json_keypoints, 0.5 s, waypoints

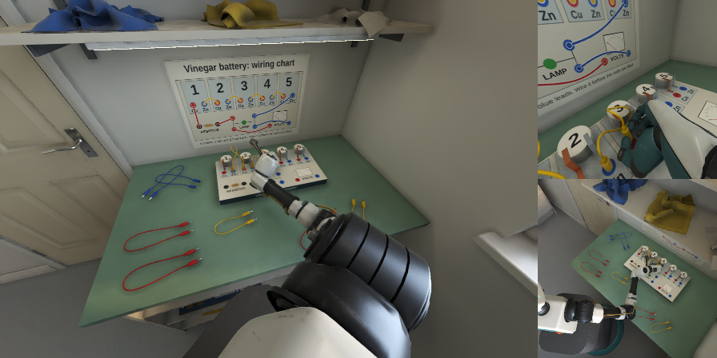R 506 -575 902, 66 -6 -75, -9 -100 0, 2, tips 18 34 106, 19 58 107, 7 45 63, -10 43 57, -22 42 51. Base. Head -50 45. Camera 51 -68 1484, 44 -54 -72, -77 -64 1
{"arm": {"points": [426.5, -568.4, 992.2, 506.7, -564.3, 902.3, 504.8, -586.6, 902.4], "thumb": [18.2, 33.9, 106.0], "index": [18.5, 57.7, 107.3], "middle": [6.8, 44.8, 63.0], "ring": [-10.1, 42.5, 56.7], "little": [-22.0, 41.6, 51.5]}, "base": [0.0, 0.0, 0.000], "head": [-0.881, 0.785]}

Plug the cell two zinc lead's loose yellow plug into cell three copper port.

{"arm": {"points": [427.4, -566.0, 995.0, 500.3, -563.6, 899.2, 498.7, -583.5, 899.5], "thumb": [18.2, 41.4, 102.5], "index": [19.6, 50.3, 103.7], "middle": [6.7, 44.8, 62.8], "ring": [-10.1, 43.5, 55.7], "little": [-21.4, 41.2, 50.9]}}
